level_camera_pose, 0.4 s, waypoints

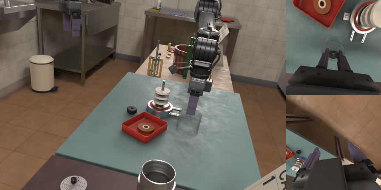R -270 252 1080, 0 100 0, -55 0 83, 94. L 216 401 781, 0 100 0, 28 0 96, 30. Camera 492, 5 43 90, 99 -12 0
R433563520500600500445500583094 L554600445500600500528500596030

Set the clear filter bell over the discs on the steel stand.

L554599445500600500528500596000
